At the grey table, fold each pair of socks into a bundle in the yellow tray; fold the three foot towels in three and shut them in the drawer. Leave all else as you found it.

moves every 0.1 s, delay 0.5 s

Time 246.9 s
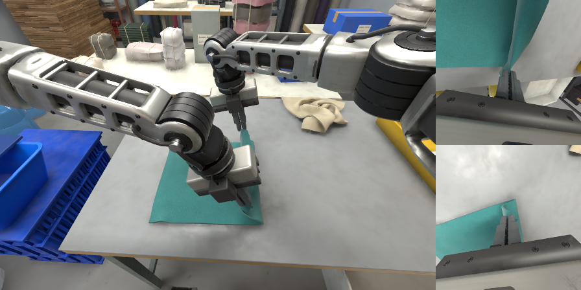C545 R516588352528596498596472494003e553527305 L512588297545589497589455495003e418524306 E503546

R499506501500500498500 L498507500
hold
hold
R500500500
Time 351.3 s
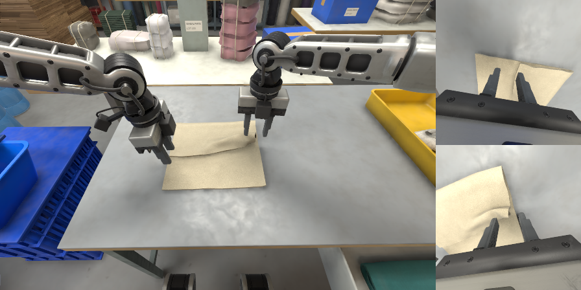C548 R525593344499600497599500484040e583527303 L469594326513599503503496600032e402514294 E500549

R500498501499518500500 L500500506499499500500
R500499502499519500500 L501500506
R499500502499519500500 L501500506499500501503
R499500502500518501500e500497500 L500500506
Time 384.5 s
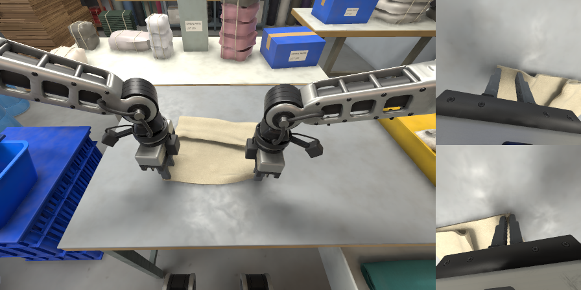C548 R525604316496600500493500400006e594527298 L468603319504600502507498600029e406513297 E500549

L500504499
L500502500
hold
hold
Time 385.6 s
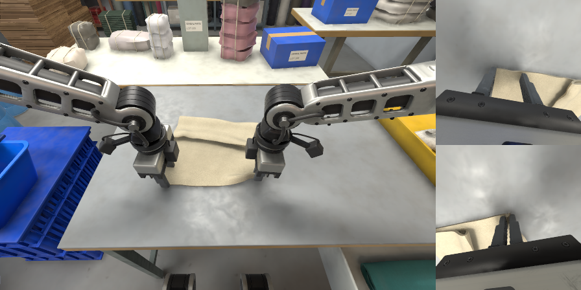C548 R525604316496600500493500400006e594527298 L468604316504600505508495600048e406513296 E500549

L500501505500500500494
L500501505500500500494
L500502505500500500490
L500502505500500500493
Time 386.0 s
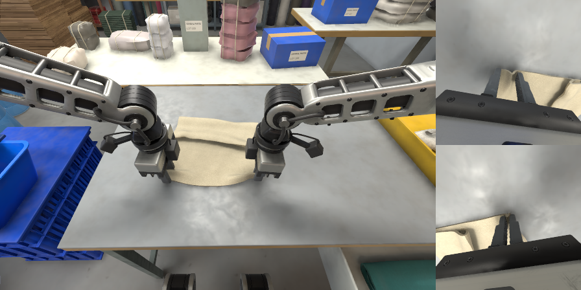C548 R525604316496600500493500400006e594527298 L468604318504600504507495600028e406513297 E500549

L500502505
L500502504
L500502503
L500502502
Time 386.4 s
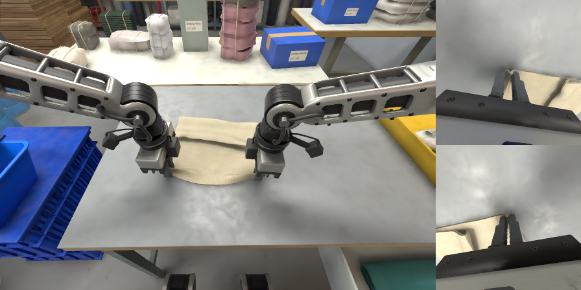C548 R525604316496600500493500400006e594527298 L468604320504600504508495600012e407513297 E500549

hold
L500503501
hold
hold
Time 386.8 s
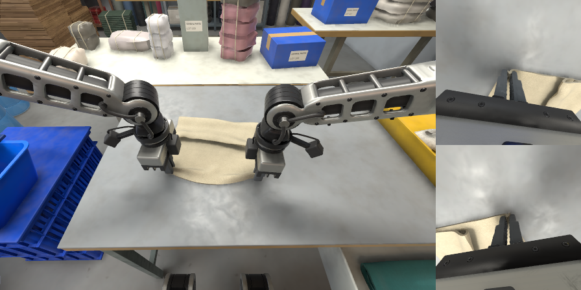C548 R525604316496600500493500400006e594527298 L468604321504600504508495600007e407514297 E500549

R501496506 L500494505499500499500
R502487513500500501500 L501485511498500498500
R502478518500500502500 L502477516497499498495
R502472522500499502500 L502471518497499498500
R500470524 L501469520498499498500
R499470524500499501500 L500471522
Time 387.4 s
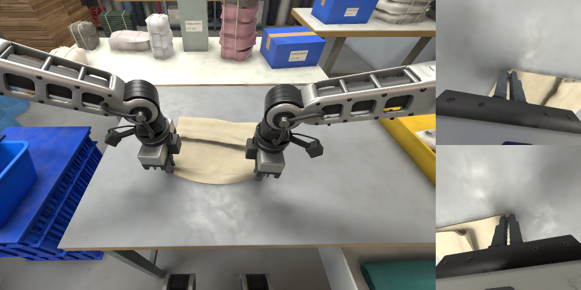C548 R525604316496600500493500400006e594526298 L468604322504600504508496600007e407514297 E500549

R499472525 L500472523500499500500
R500472526500499500500 L500472523500499500500
R499472525 L500472523500499500500
R499472525500499500500 L500472523500499500500e510490502
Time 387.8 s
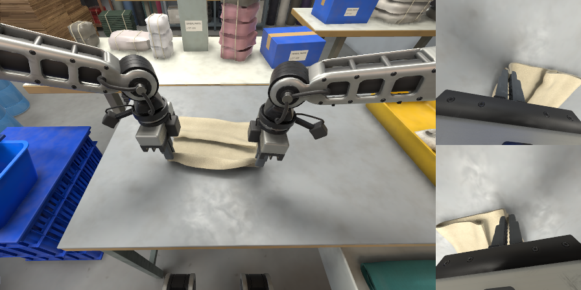C548 R526594324493600500494500400006e594522297 L469593329507600500506499600004e406511296 E500549

R500472525501499500500 L500471523501499500500e512488502
R500472526502499500500 L500471523502499500500
R499471526503499500500 L500471523503498500500
R499471526504499500500 L500472524504498500500
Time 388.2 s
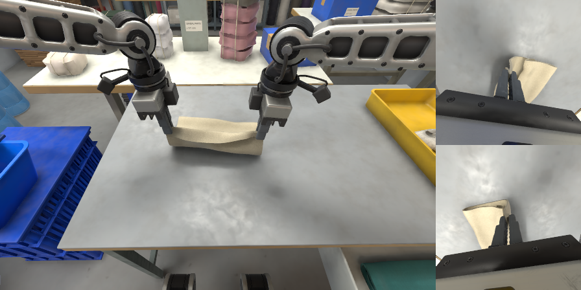C548 R525582334493600500495499400006e592519298 L469582338508600500505500600004e408509296 E500549

R500471526505499500500 L500472524505499500500
R500472525505499500500 L499471524505499500500
R500470525505499499500 L500470523505499500500
R499469524506499499500 L500469522505499500500
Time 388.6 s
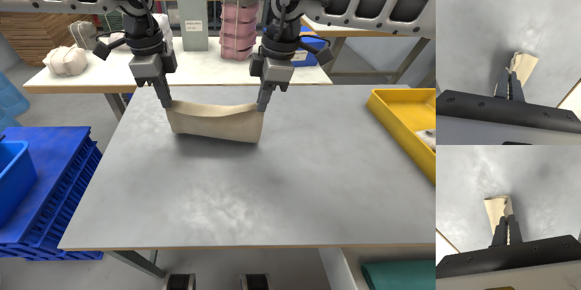C548 R525568347493600501497501400006e585513301 L469568349508600502503498600004e414503298 E500549

R499469523506499500500 L500468521506499500500
R500468521506499500500 L500467519506499500500
R500466519506499500500 L499467517507499500500
R500465518507499500500 L500466516508499500500
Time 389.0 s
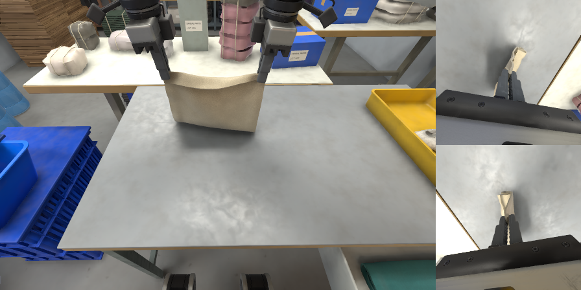C548 R525555358492599508498508400006e578509302 L469555359508599508502492600004e420500299 E500549

R499465517508500500500 L500465515507500501500
R500465516508500500500 L500464514507500501500
R500464516507500500500 L500464513508499500500
R499465515507500500500 L500465513508499500500
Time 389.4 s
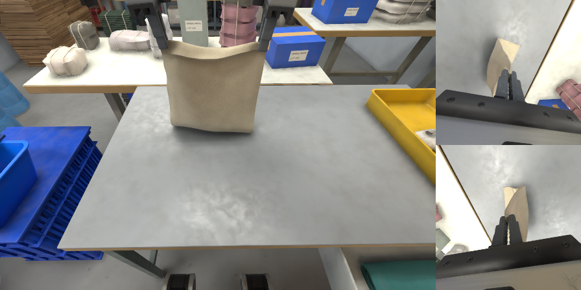C548 R525541367493598516500516401006e570503302 L469541368508598516500484599004e426497299 E500549

R499472512506500500500 L500472511506500500500
R500480509504500500500 L500480508504500500500
R500490506 L500489504
R499496502501500499500
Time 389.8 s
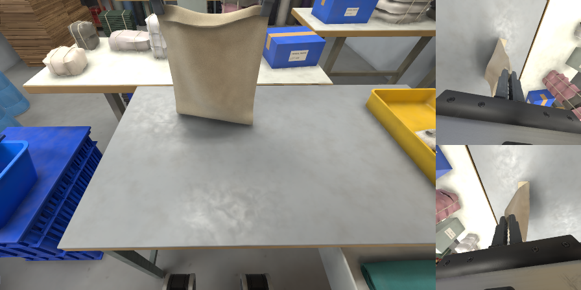C548 R525528374492596525501525403006e564499302 L469527374508597525500475597004e432494299 E500549

hold
hold
hold
hold
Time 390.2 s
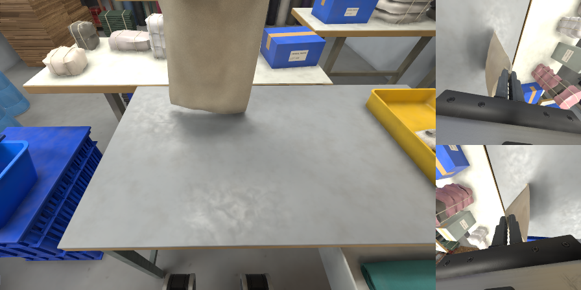C548 R525515379492594533501533406006e549495300 L469514378508594534499466594004e441491298 E500549

hold
hold
R501508499 L500508500
R502516498501500501500 L499517499501500500500
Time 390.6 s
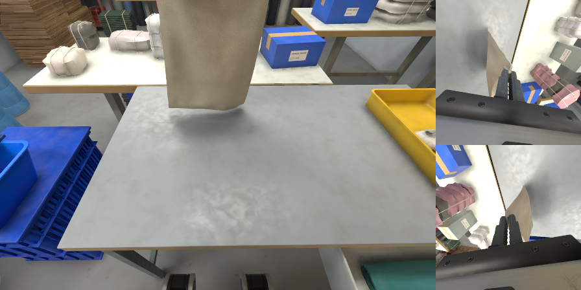C548 R524514380493594533501533406006e549495300 L469514378508594534499466594004e441491298 E500549

R503523495 L500524497
R501526489e539505499 L500527492e474500496
R500525482 L500525484499500500500
R500521476499500500500 L500520476
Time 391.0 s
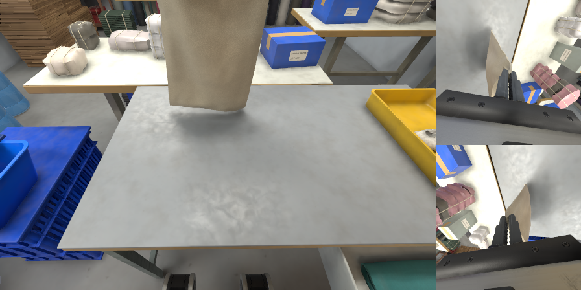C548 R524515380493594533501534406006e552495300 L469514378508594534499466594004e439491298 E500549

R500518473498499500500 L500517473
R500517472 L500516472499500499500
R500517472498500500500 L501517472498500499500
R501517472498500500500 L501517472498500500500
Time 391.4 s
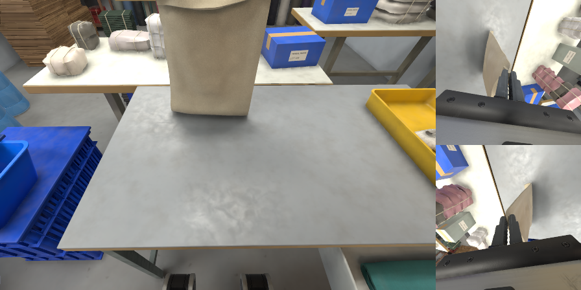C548 R525525376492594534501535406006e569497300 L468525376507594534499466594004e428491296 E500549

R500517472497500500500 L500517472498500500500
R500517472 L500517472497500500500
R500517472498500500500 L500517473497500500500
R501517473497500500500 L501517473498500500500e488499491
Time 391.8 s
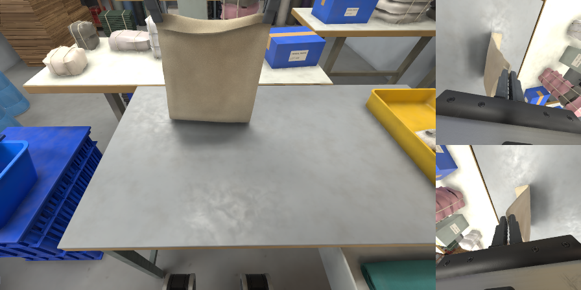C548 R525533365492594533501533406006e581499297 L469533364508594533499467594004e416491291 E500549

R500518473497500500500 L501518472498500500500e489499492
R500519473497500500500 L500519473497500500500e490501494
R500519473497500500500 L500519473496500500500
R500519473496500500500e510503495 L500519473496500500500
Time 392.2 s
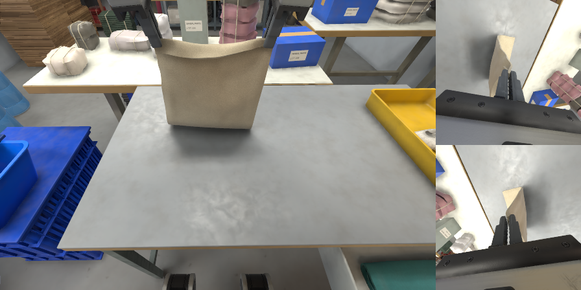C548 R526539354492595531501531405006e587500295 L469539353508595531499469595004e411491289 E500549

R500520474496500500500e509503495 L500520474497500500500
R500520474496500500500 L500520474497500500500
R501521475496500500500 L500521475496500500500
R501522475496500500500 L501522476496500500500
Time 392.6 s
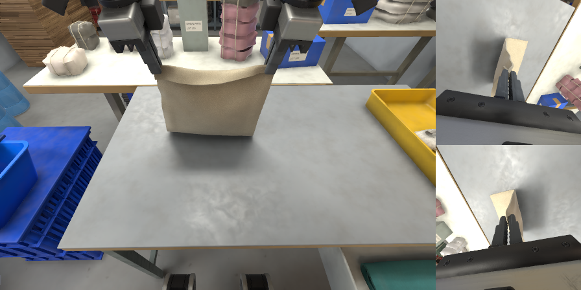C548 R526549340492596527501527404006e594503292 L469549340508596527499473596004e404491285 E500549

R500523476496500500500 L501523476495500500500
R500524477495500500500 L500524477495500500500
R500525478495500500500 L500525478495500500500e498505502
R500524480495500500500 L500525479495500500500e499505503
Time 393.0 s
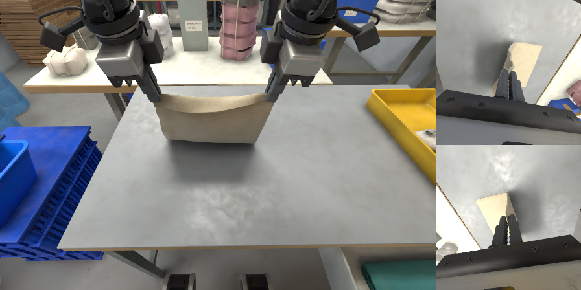C548 R526557329492597522501522402006e598505290 L469557328508597523499477597004e401493283 E500549

R500520483496500500500 L500520483496500500500e501505504
R500514488497500500500 L500514488497500499500
R500507494 L500507494
R500502498 L500502498499500500500
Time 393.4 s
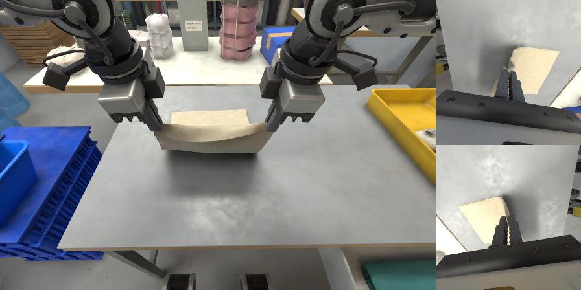C548 R526568318492598516501516401006e600509290 L469568318508598516499484599004e400496284 E500549

hold
hold
hold
hold
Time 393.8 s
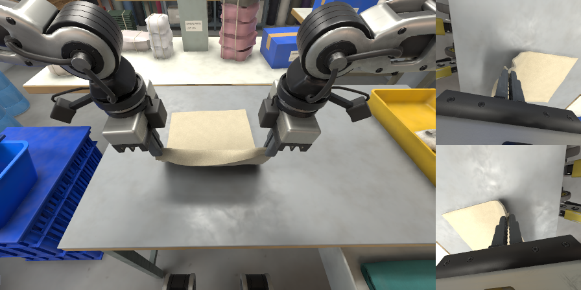C548 R526576312492599511501511401006e600511291 L469576311508599511499489599004e399498285 E500549

hold
hold
R499500494499499500500 L499500495499500500500
R499501488498499500500 L499501489497500500500
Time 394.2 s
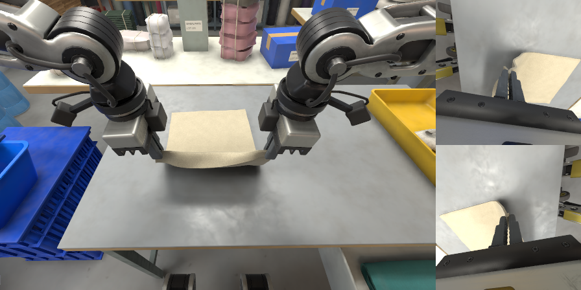C548 R526576312492599511501511401006e600512291 L469576311508599511499489599004e399498285 E500549

R499501485498500500500 L498501487497500500500
R498501485497500500500 L498501488497500500500
R498500485497500500500 L498500488497500500500
R498501486497500500500 L499501488497500500500
R499500492 L499501493
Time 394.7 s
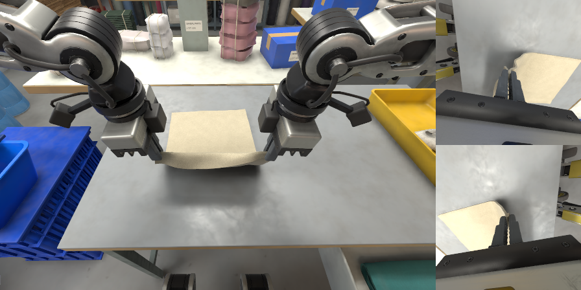C548 R526576309492599509501509400006e600512291 L469576309508599509499491600004e399498285 E500549

L500500498
hold
R500500500 L500500500
hold
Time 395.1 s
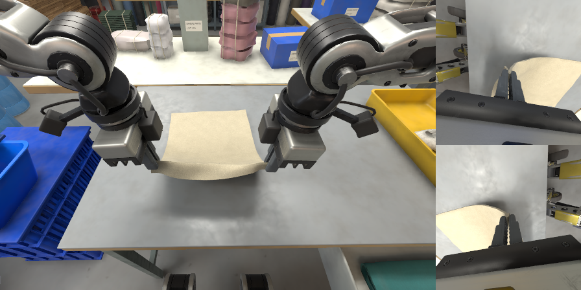C548 R525576303492600505501505400006e600512291 L468576304508600505499495600004e397499284 E500549

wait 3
R500501505499499500500e498497500 L500501503499500500500
R499501511498499500500 L499503507498499500500
R499501517497498500500 L499505511496498500500
R499501520496498500500 L499506512496498500500
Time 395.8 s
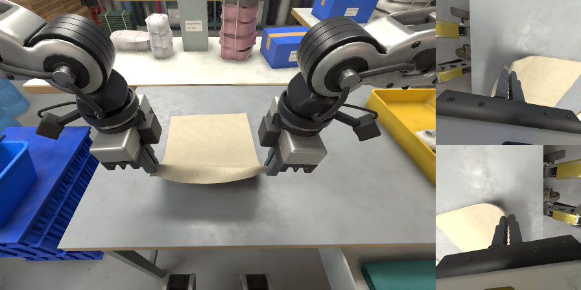C548 R525576302492600505501505400006e600512291 L468576303508600505499495600004e397499284 E500549

R498501521496498500500 L499506513496498500500
R498502521496498500500 L499506514495498500500e506503507
R499504521493498500500 L499505515492499500500
R499505519490499499500 L499505515490499500500
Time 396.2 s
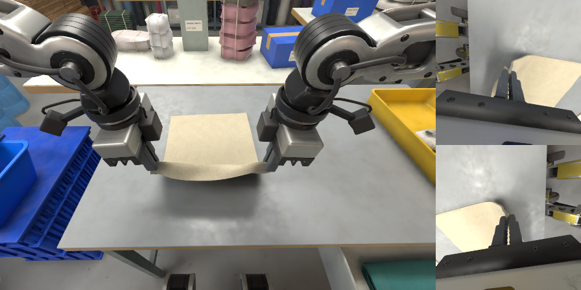C548 R525576306492600502503502400006e599511292 L468577306508600502498498600004e398500285 E500549

R499506518489500499500 L499506516489500499500
R499508518490500499500 L499507516489500499500
R499510518491500500500 L499508515490500500500
R499511517491500500500 L499509515491500500500
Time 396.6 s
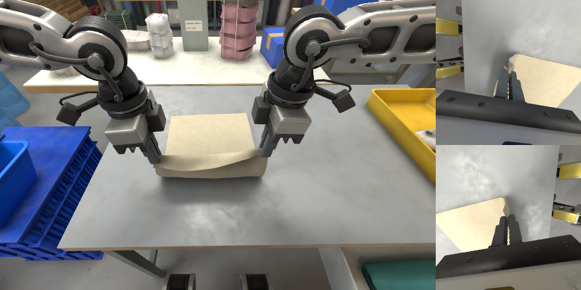C548 R524577316492599493506494400006e596514295 L467580312508599494495507600004e400502288 E500549

R499512516491500499500 L499511514492500499500
R499513516492500499500 L499512514492500499500
R500514516493500499500 L499512514492500500500
R500514515493500500500 L500513513492500500500
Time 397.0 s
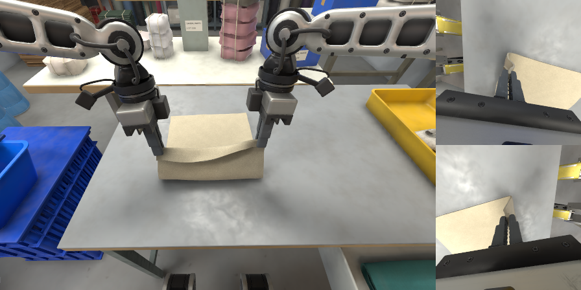C548 R523580323493598479506480402006e591517299 L467582318509597479495521598004e403506292 E500549

R499515513493500500500 L499514512492500500500
R499517513493500499500 L499515512493500500500
R499518511494500499500 L500516510494500500500
R499518509496500500500 L500516508495500500500
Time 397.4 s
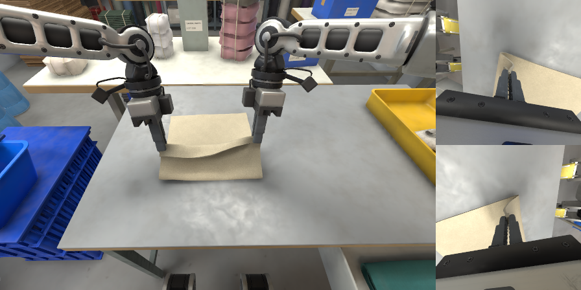C548 R523586331494593465506465406006e581524304 L467588325510593466495535594004e410514299 E500549

R500515507497500500500 L499514506497500500500
R500511505 L499510504498500500500
R500506502499500499500 L500505502
hold
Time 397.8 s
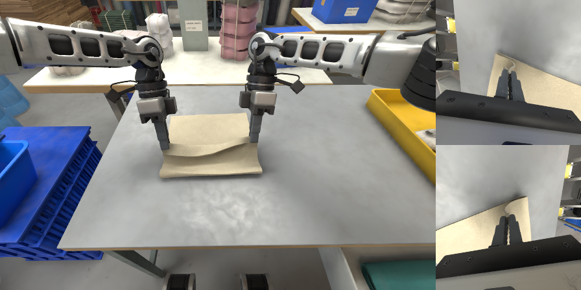C548 R523592336495590456506456410006e574529306 L466593330510590457495544590004e415519302 E500549

R500500500500500500500
hold
hold
R500500500501500500500 L500500500500500500510
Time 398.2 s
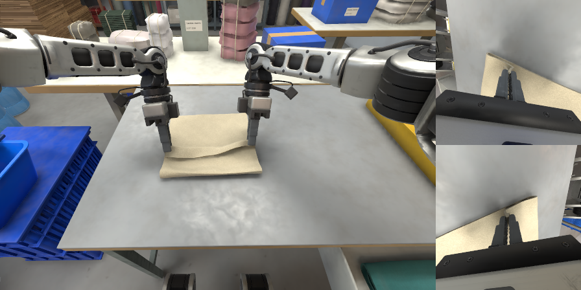C548 R523598338495587452505452412006e566534308 L466599332510587452495548587004e420525305 E500549

R500502502503500499504 L499501502502500500506
R500503505506500499506 L499502505505500501500
R500502508508500500500 L499502509508500502500
R500502509509500500500 L500502511510500501504
R500502510510500500500 L499502512510500500500e497490498
